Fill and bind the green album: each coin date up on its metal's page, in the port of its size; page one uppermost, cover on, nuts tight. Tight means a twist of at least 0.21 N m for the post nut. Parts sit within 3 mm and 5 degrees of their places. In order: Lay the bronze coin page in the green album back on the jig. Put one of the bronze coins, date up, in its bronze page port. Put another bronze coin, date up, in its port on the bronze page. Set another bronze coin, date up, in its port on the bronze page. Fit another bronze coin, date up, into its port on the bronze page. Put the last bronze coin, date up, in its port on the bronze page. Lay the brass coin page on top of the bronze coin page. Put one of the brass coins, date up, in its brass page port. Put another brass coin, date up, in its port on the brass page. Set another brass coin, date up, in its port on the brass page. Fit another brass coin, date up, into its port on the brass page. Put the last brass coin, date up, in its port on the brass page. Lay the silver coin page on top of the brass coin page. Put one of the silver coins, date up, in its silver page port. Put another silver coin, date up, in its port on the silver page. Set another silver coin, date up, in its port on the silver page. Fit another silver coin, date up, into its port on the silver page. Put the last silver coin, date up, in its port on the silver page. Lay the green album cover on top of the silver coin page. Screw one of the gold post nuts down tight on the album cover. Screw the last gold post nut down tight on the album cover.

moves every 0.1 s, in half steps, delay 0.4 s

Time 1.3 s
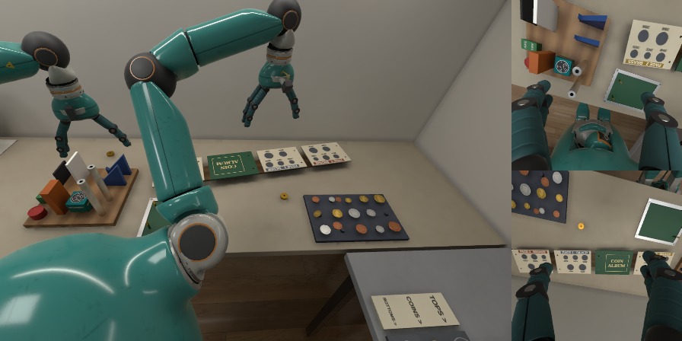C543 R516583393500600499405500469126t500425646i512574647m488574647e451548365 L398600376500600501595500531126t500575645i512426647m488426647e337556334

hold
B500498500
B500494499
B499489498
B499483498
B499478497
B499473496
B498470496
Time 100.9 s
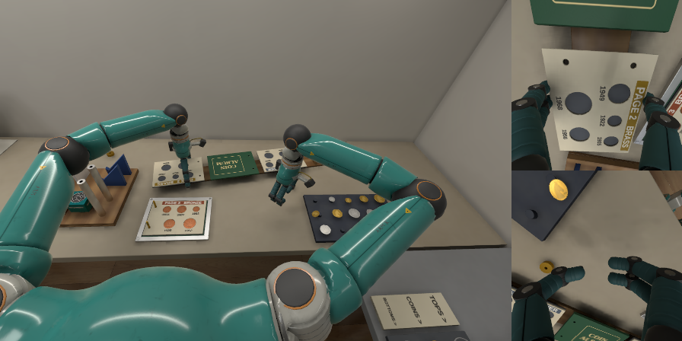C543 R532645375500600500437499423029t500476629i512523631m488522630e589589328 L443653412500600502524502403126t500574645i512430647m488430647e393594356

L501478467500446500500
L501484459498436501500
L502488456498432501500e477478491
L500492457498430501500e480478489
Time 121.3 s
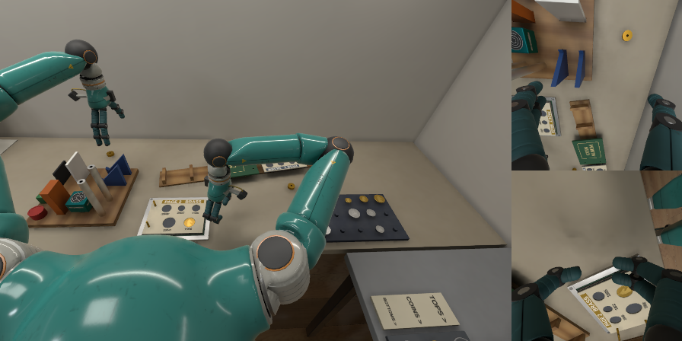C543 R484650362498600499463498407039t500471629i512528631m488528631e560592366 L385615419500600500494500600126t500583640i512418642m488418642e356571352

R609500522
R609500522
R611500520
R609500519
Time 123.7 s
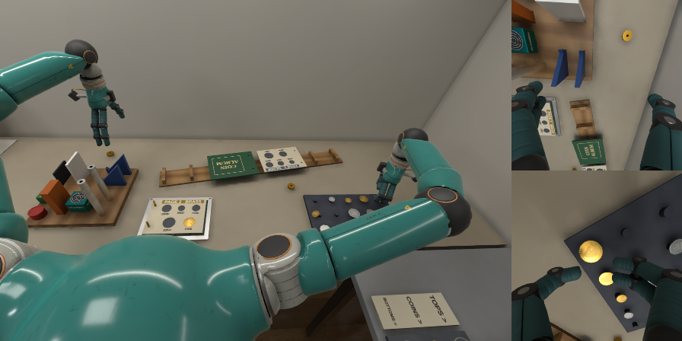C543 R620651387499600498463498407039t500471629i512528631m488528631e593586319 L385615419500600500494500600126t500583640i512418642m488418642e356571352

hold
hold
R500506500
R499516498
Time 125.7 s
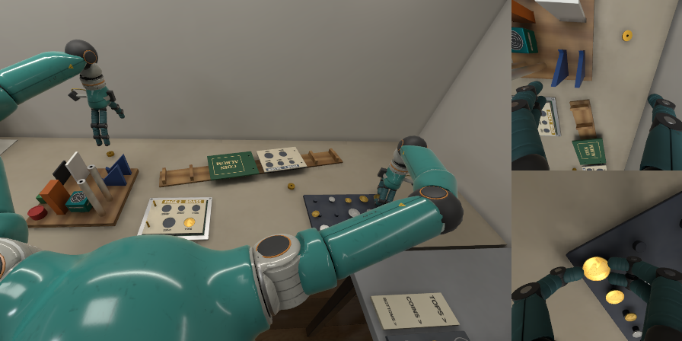C543 R623658387499600498463498407030t500475629i512522630m488522630e593588321 L385615419500600500494500600126t500583640i512418642m488418642e356571352

R500474500
R500454500
R493444498
R458458491
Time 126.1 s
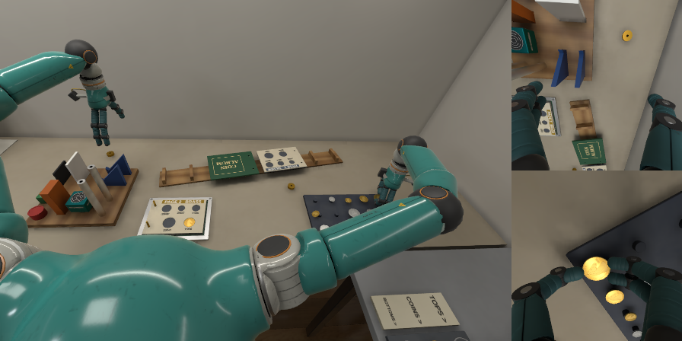C543 R623657387499600498463498407030t500475629i512522631m488522631e593588321 L385615419500600500494500600126t500583640i512418642m488418642e356571352

R422482486
R399496482500498500500
R394500481
R391500481e502492469
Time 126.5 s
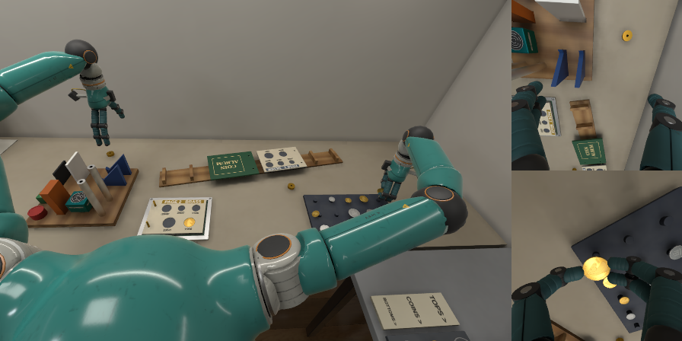C543 R621648387500600498463498407030t500475629i512522631m488522631e592586320 L385615419500600500494500600126t500583640i512418642m488418642e356571352

R392500483
R392500483
R392500480
R394500481
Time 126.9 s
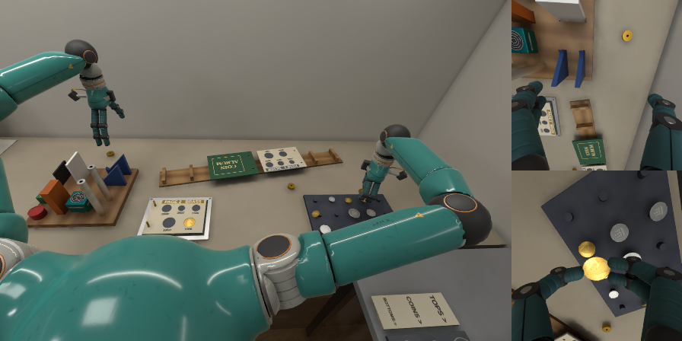C543 R600647383500600498463498407030t500475629i512522631m488522631e593581311 L385615419500600500494500600126t500583640i512418642m488418642e356571352

R394500481500498503500
R392500483
R392500483
R394500481
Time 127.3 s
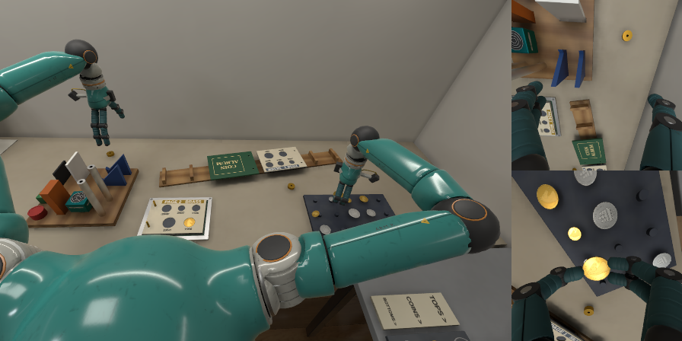C543 R577647379500600498463499407030t500475629i512522631m488522631e593580308 L385615419500600500494500600126t500583640i512418642m488418642e357571352

R394500481
R394500481
R394500481500498500500
R392500483e475514580
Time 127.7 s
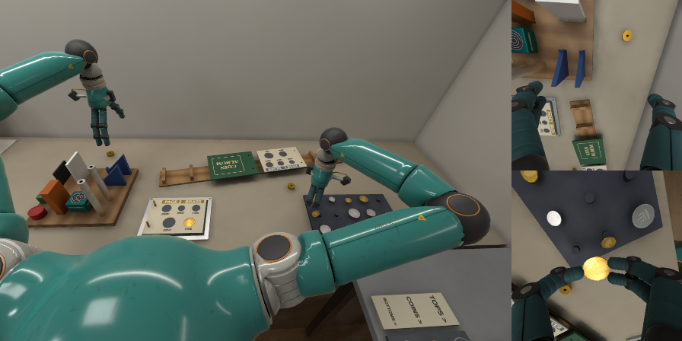C543 R554647375500600498464498407030t500475629i512522631m488522631e593581312 L385615419500600500494500600126t500583640i512418642m488418642e357571352

R392500483e465514588
R392498483e457516593
R394500481e444516597
R394500481
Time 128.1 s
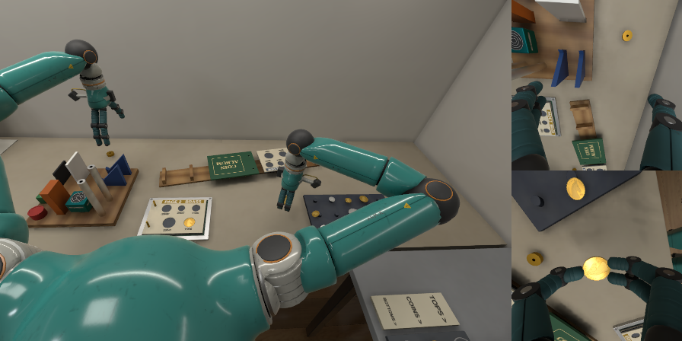C543 R531647371500600499465499406030t500475629i512522631m488522631e591585324 L385615419500600500494500600126t500583640i512418642m488418642e357571352

R394500481
R394500481498498501500
R394500481
R394500481
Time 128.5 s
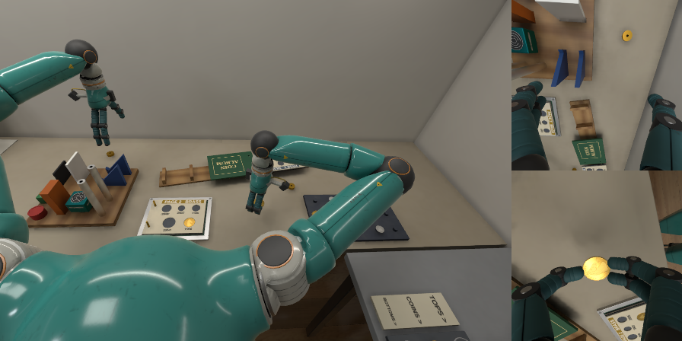C543 R508647367500600499465499406030t500475629i512522631m488522631e581588344 L385615419500600500494500600126t500583640i512418642m488418642e357571352

R392500483501500502500e389500562
R394500481e387496550
R394500481e388492539
R394500481
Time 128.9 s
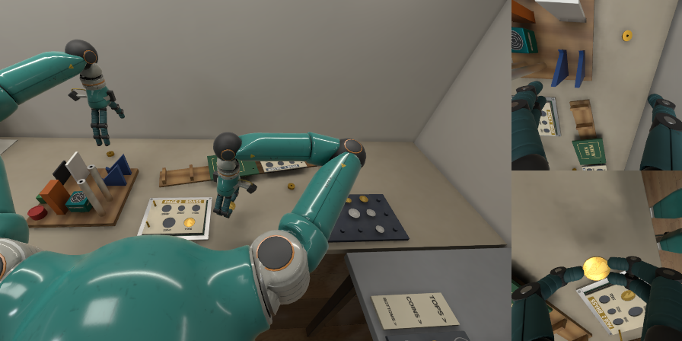C543 R485647363500600498466498406030t500475629i512522631m488522631e562591364 L385615419500600500494500600126t500583640i512418642m488418642e357571352

R394500481
R399502482
R410506485501498502500
R444526490
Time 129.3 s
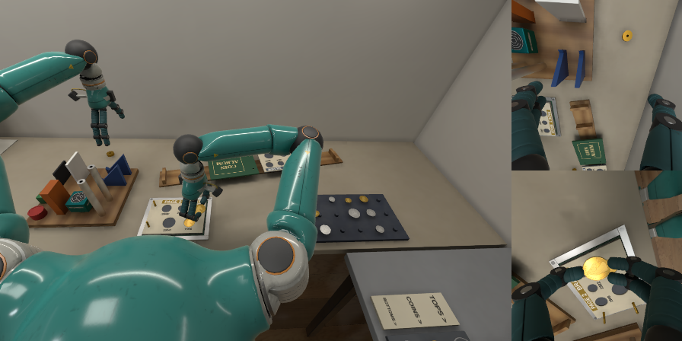C543 R462647360500600499466499406030t500475629i512522631m488522631e538590375 L385615419500600500494500600126t500583640i512418642m488418642e357571352

R480546496
R500544500
R503530500
R502514499
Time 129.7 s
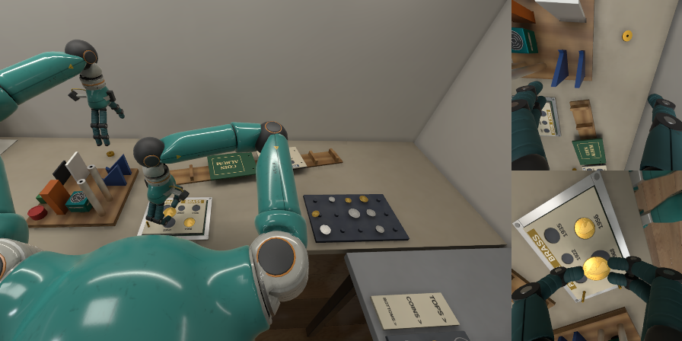C543 R441648356500600499467499406030t500475629i512522631m488522631e515590378 L385615419500600500494500600126t500583640i512418642m488418642e357571352

hold
R501500502
hold
hold
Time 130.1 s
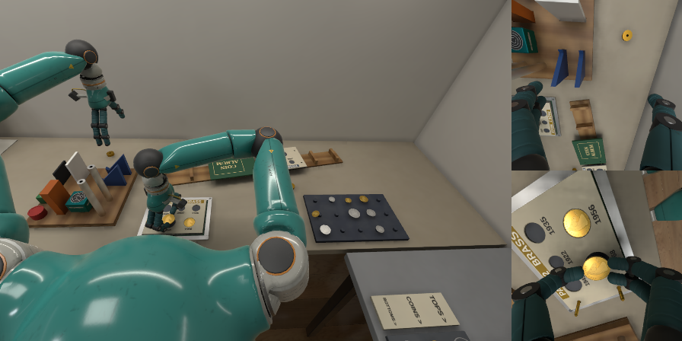C543 R441656356499600499467499406030t500475629i512522631m488522631e512595379 L385615419500600500494500600126t500583640i512418642m488418642e357571352

hold
R500504500497500500500
R498510501
R498512501
R499510498
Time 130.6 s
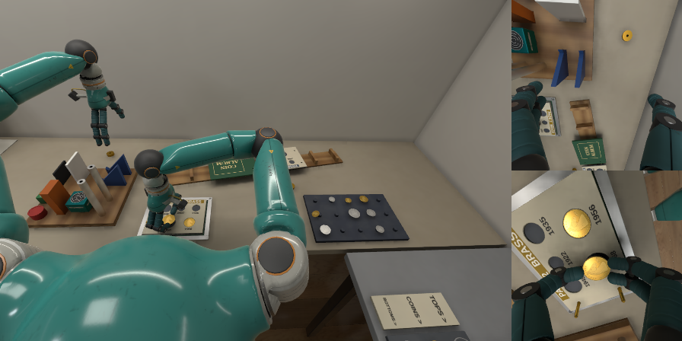C543 R441656356499600499467499406030t500475629i512522631m488522631e512595379 L385615419500600500494500600126t500583640i512418642m488418642e357571352

R499506498
Rt500504499i500497499m500496499
Rt500501500i500499500m500499500
Rt500499500i500501500m500501500
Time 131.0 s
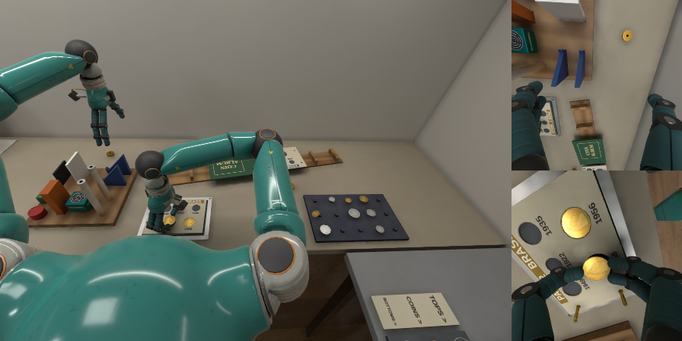C543 R441658356499600498467497406030t500475629i512522631m488522631e512597379 L385615419500600500494500600126t500583640i512418642m488418642e356571352

Rt500498500i500503500m500503500
Rt500496500i500504500m500504500
Rt500498500i500504500m500504500
hold
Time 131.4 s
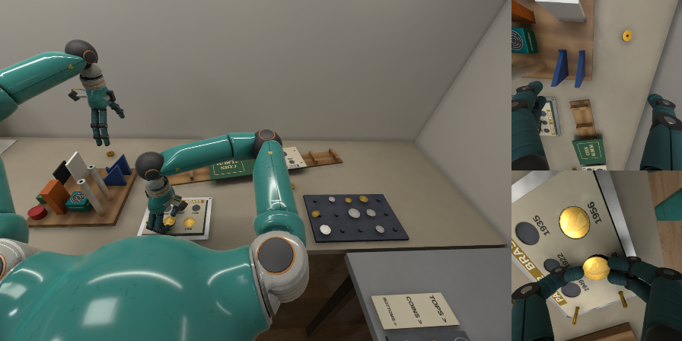C543 R441659356499600498467497406030t500475630i512522631m488522631e512597379 L385615419500600500494500600126t500583640i512418642m488418642e356571352

hold
hold
R500500497m500500499
R499500493
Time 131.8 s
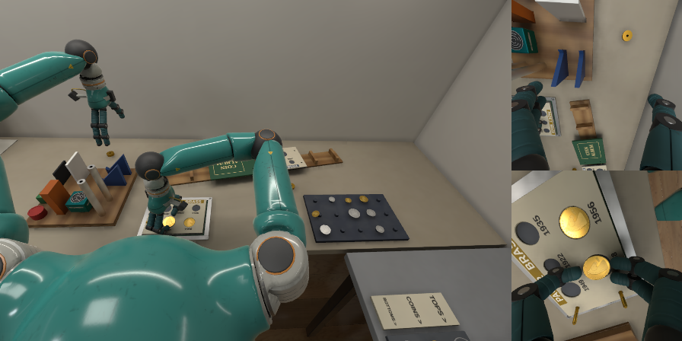C543 R441659356499600498467497406037t500472629i512526631m488526631e512597379 L385615419500600500494500600126t500583640i512418642m488418642e357571352

R498500491
R498500494
R498500501
R502500509
R505500512
R505500509
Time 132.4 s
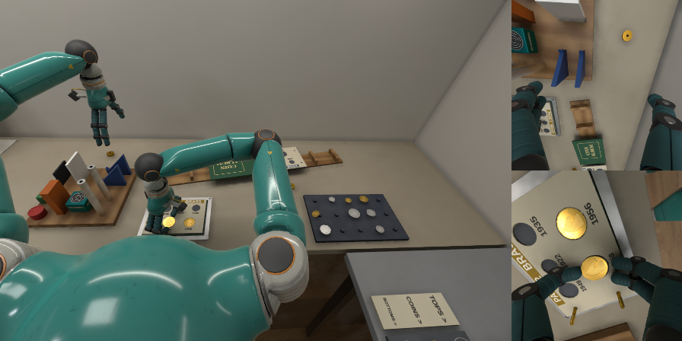C543 R440659355499600498467497406037t500472629i512526631m488526630e512597379 L385615419500600500494500600126t500583640i512418642m488418642e357571352

R502500506
hold
hold
hold
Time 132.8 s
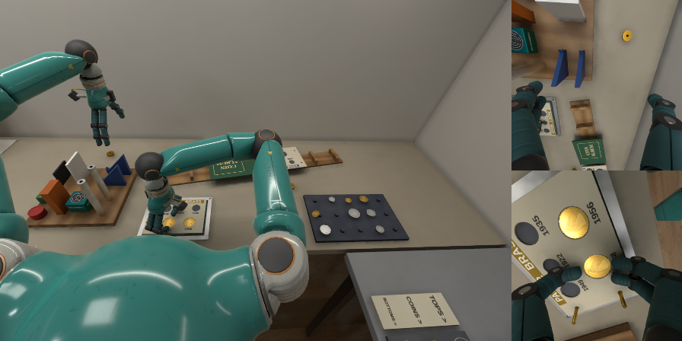C543 R441659356499600498467497406037t500472629i512526631m488526630e512597379 L385615419500600500494500600126t500583640i512418642m488418642e357571352

R502490499t500502500i500498499m500499500
R507482499500498500500t500504499i500497499m500497500
R521486500500488500500t500501500i500499500m500499500
R535494501500478500500t500503499i500498499m500498499
R544498502500472500500t500499500i500501500m500501500
